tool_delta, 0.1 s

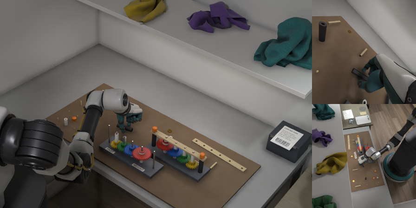R -48 1239 1518, 0 100 0, 45 0 89, 16, tips 15 25 124, 15 69 126, 6 44 72, -10 40 66, -22 40 58. Base. Camera 1263, 3 60 80, 100 -5 0

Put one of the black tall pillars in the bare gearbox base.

R501500500500499500499t500499500i499500500m500500502r500500499l500499501
